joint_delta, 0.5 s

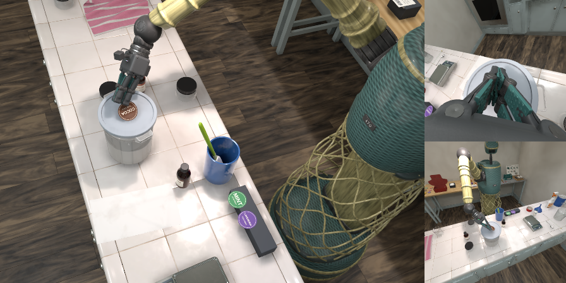R joints 137 19 -7 86 60 -39 116, 941 -356 265, 56 50 -66, 15 -84 -52, 0. Torso joints 740. Camera 1169 493 1359, -33 -46 -83, -90 42 12

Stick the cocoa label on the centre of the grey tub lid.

R504463496533496605441501
